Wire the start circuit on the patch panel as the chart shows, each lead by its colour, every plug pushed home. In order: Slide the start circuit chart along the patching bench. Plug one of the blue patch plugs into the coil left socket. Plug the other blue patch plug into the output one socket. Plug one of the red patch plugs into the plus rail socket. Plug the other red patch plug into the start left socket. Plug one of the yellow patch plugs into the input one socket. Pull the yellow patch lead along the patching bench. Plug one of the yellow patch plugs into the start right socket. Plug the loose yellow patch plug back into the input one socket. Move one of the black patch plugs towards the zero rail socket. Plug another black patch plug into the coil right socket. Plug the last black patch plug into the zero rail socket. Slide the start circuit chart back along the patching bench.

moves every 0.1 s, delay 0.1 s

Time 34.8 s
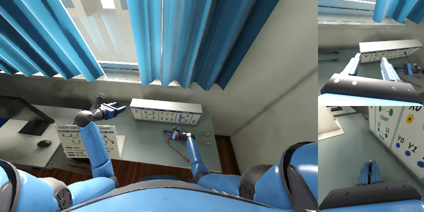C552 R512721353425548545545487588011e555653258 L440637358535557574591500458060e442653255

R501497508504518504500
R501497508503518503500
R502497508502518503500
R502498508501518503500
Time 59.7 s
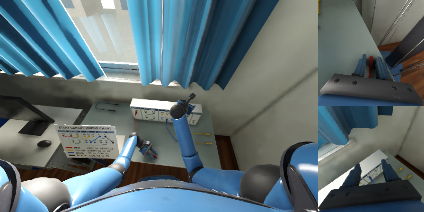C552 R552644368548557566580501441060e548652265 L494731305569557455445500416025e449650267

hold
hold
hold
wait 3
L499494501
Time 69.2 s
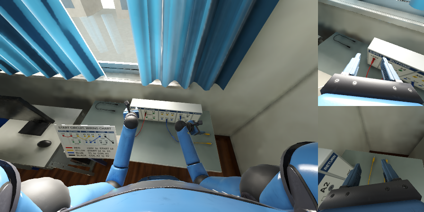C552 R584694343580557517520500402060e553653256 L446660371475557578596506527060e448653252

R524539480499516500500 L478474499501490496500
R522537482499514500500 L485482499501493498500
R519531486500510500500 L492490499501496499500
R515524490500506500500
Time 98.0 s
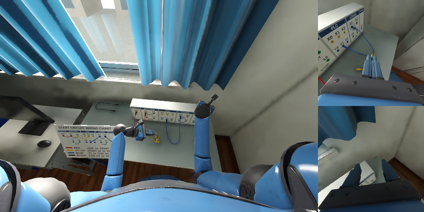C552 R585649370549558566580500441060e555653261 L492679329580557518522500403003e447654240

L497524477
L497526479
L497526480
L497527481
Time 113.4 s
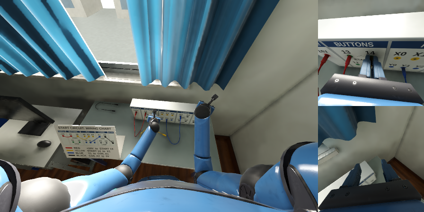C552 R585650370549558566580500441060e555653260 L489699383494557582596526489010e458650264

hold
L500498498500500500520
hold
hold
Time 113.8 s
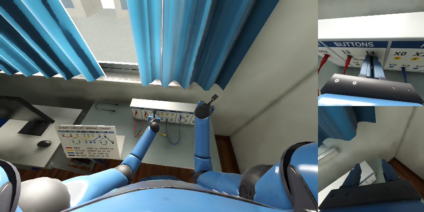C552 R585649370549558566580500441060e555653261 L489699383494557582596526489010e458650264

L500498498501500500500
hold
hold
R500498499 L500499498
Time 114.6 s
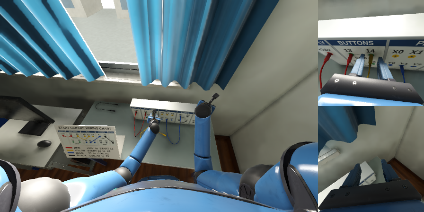C552 R584645369548558566580500441060e554652262 L489697380494556582596526489045e456651261

R496482495 L503482480505502499500
R498488497 L505481485509504498500
R500494499 L508480491512506497500
R500499500 L510478495514507497500
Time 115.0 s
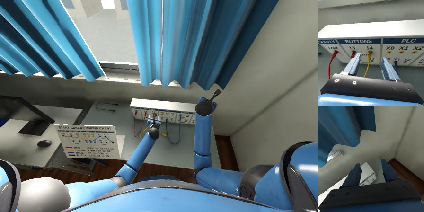C552 R583637368548558566581500441060e554652266 L491689372498550587596525488060e452653252

L511477495515509496500
L512477494515510496500
L512475494515511496500
L513475494514512496500
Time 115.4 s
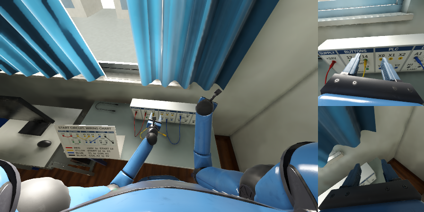C552 R583637367548558566580500441060e554652266 L495679369511530595595524481060e448654244

L513475493513512497500
L513475493513513497500
L513474492512514497500
L513473491511514497500
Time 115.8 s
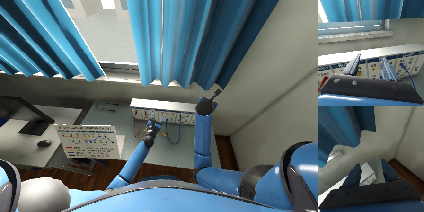C552 R583637367549558566580500441060e554652266 L501668366530509595592524468060e446654240

L514473491511515498500
L514475491510516499500
L512477491508514500500
L510482492506512501500
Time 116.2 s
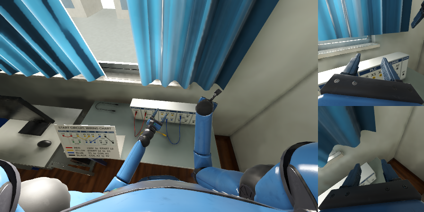C552 R583637367549558566580500441060e554652266 L507657362551494586583528452060e445654239

L507488494504509501500
L504492497502505501500
L502496499501502500500
hold
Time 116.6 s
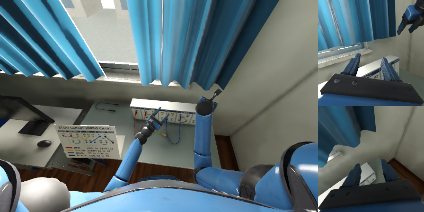C552 R583637367549558566580500441060e554652266 L511651359562490578576532443060e445654239

L500500500
hold
hold
R500504500e500505499 L500504500e500505500
R500511500e500512499 L500511500e500512500
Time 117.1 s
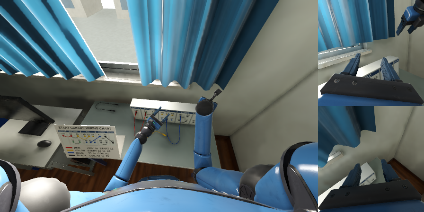C552 R583637367549558566580500441060e554652266 L511651359563489577576532443060e446654239

R500519500e500518498 L500519500e500518500
R500525500e500521496 L500525500e500520500
R500524500e500521497 L500524500e500521500
R500521500e500521498 L500521500e500520500
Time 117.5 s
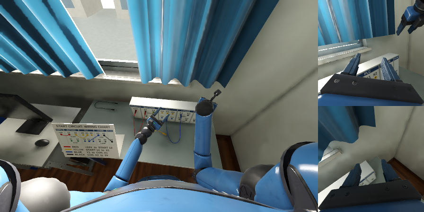C552 R583639367549558566580500441060e554653265 L511653359562489577576532443060e446655239

R500518500e500520500 L500519500e500520500
R500519500e500520499 L500520499e500520500
R500519500e500520499 L500519499e500520500
R500518500e500520500 L500518500e500520500
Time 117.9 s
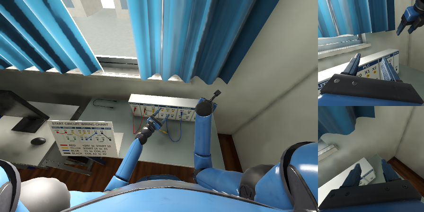C552 R583639367549558566580500441060e554652265 L511653359562489577576532443060e446654239

R500514500e500520503 L500514500e500520500
Re500513504 L500507500e500513500
hold
hold
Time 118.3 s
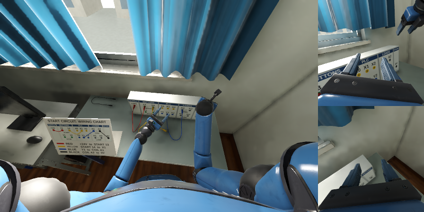C552 R583637367549558566580500441060e554652266 L511651359562489577576532443060e445654239

hold
hold
L499504493498504501500
L497508486496508502500
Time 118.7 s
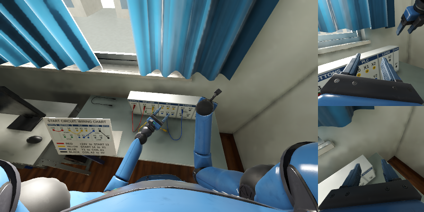C552 R583637368549558566580500441060e554652266 L511651359562489577576532443060e445654239

L496513483493510503500
L496517482491512503500
L496519483489513504500
L495521484489513506500
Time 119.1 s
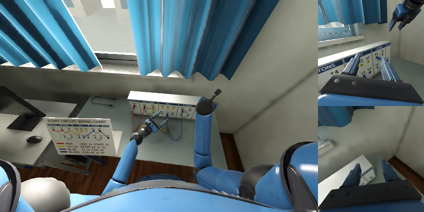C552 R583637368549558566580500441060e554652266 L509656352573498568565528430060e445653235

L495522487489513507500
L495521490490513507500
L495521492490513507500
L495521494490513508500
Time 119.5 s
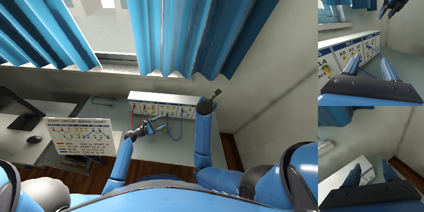C552 R583637368549558566580500441060e554652266 L507666346584516551548521415060e446654237

L495521496491513509500
L494521498491513509500
L494522501492513510500
L494522504492513510500
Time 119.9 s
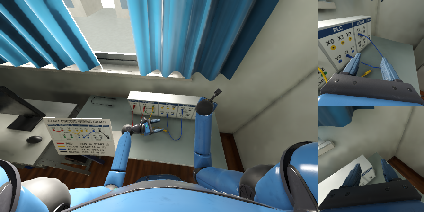C552 R583637368549558566580500441060e554652266 L505675344590533530528513405060e447654247

L494522507493512511500
L494521510494512511500
L497521512494511510500
L500520512495509509500
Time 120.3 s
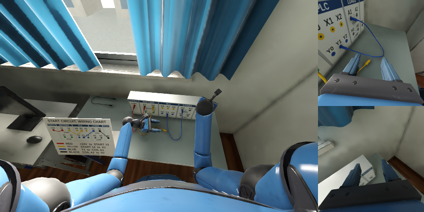C552 R583637367549558566580500441060e554652266 L502685347587548509508505400060e448651262

L503518509498506506500
L505515506499503504500
L506510502
L504506500
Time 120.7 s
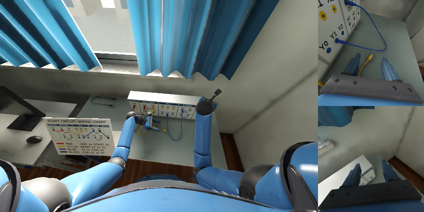C552 R583637367549558566580500441060e554652266 L503694351582557498497500400060e449648274

R500500499 L502504499
L501501500
hold
hold
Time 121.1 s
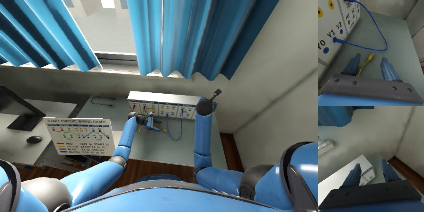C552 R583637367549558566580500441060e554652266 L504695351582557498498500400060e449648274

hold
L505505499500504500474
L511512499500507500500
L515516500500509500500
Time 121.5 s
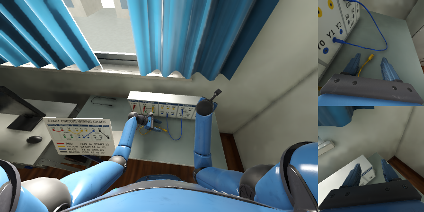C552 R583637367549558566580500441060e554652266 L506697351582557495494500400060e451647278

L517518500500510500500
L515517499500509501500
L512515499500506501500
L508512499501504500500
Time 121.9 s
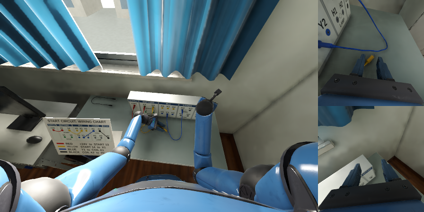C552 R583637367549558566580500441060e554652266 L512703351581557485482500402034e453642285

L505509498
L502506499
L501503500
hold
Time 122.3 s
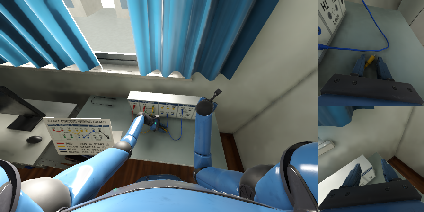C552 R583637367549558566580500441060e554652266 L515708351580557482478500402035e455640290

hold
L500502501500500500465
hold
hold
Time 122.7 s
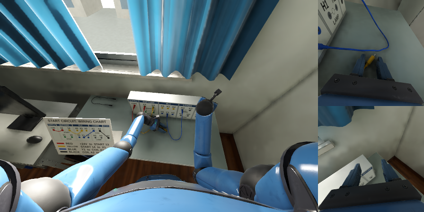C552 R583637367549558566580500441060e554652266 L515708351580557482478500403035e455639291

hold
hold
hold
hold
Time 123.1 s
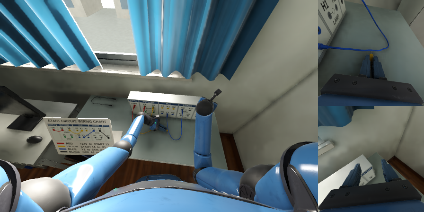C552 R583637367549558566580500441060e554652266 L515708351580557482478500403011e455639291

hold
L498493501
L496485502501499500500
L496480503503498499500
L497479502506496497500
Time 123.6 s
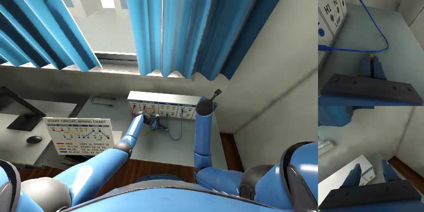C552 R583637367549558566580500441060e554652266 L514705351580557483478501402011e454641288

L499481503509494495500
L501484503510493493500
L503485504511491492500
L503486505512489492500
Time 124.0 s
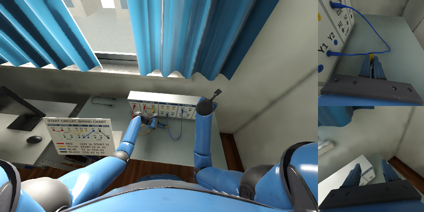C552 R583637367549558566580500441060e554652266 L513697353584553496487514402011e452646278

L503486505511488491500
L503485504510488490500
L503485504509488491500
L503485505509487491500
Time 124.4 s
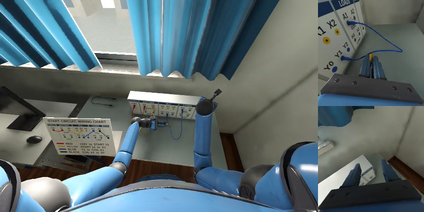C552 R583637367549558566580500441060e554652266 L514690355589541519506530405011e450650266

L502485505508486491500
L502486505507486491500
L502486505506485491500
L502486505505485491500
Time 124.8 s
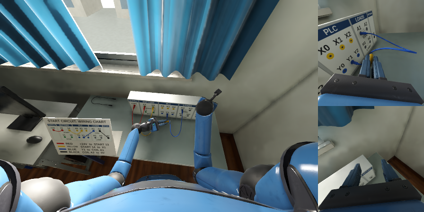C552 R583637367549558566580500441060e554652266 L515684357587526541530539413011e449653256

L501486504504485491500
L500486505503484491500
L500486505502483492500
L500487505501484493500
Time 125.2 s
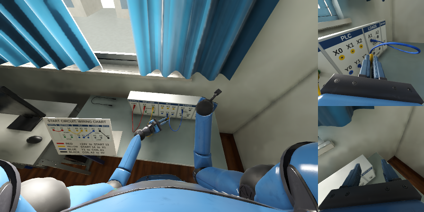C552 R583637367549558566580500441060e554652266 L516678359578512562554538425011e448653248

L500488504499484493500
L500491504497483493500
L500491505496484494500
L499492504495485495500
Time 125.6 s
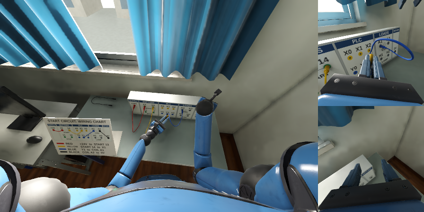C552 R583637367549558566580500441060e554652266 L516673361560505580575531441011e447654244

L499494504494485495500
L500497503491485496500
L500498503489486497500
L500499503488487497500
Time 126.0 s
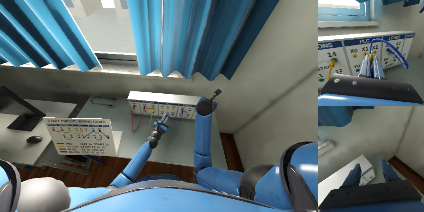C552 R583637367549558566580500441060e554652266 L516670363541510591589520458011e448654244

L500500503487487497500
L501502501486488497500
L501503501486490498500
L501505501485491498500
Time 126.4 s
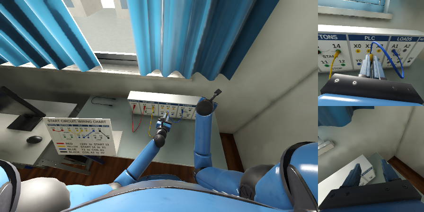C552 R583637367549558566580500441060e554652266 L516671364524526593596508473011e451653247

L501506500484491499500
L501507500484492500500
L503507503486494500500
L503506506489496500500
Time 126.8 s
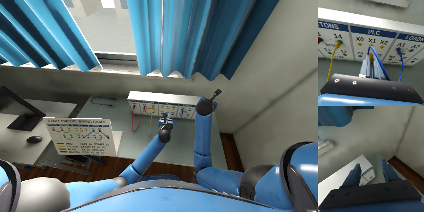C552 R583637367549558566580500441060e554652266 L516674364513547587599502485011e456653253

L502504509492498500500
L501502511495499500500
L500500510498499500500
L500500507
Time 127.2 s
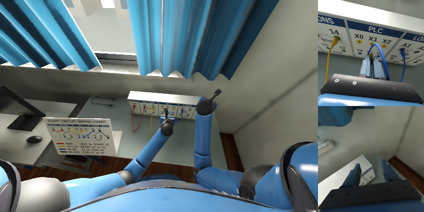C552 R583637367549558566580500441060e554652266 L517676369509558581599500489011e461651260

hold
L501499501
hold
hold
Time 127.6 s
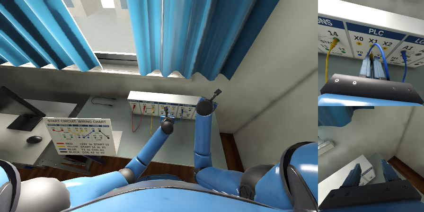C552 R583637367549558566580500441060e554652266 L518676370509558581599500489011e462650261

hold
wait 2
L499500505499500500500
L499500510498500500500
L500499511
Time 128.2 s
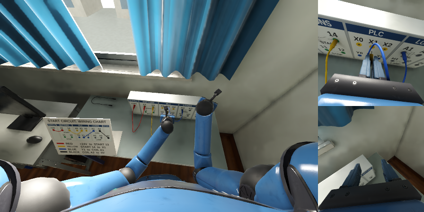C552 R583637367549558566580500441060e554652266 L517676372509559580599500489011e462650262

L501500509
L501500507
L501499506
L500499507
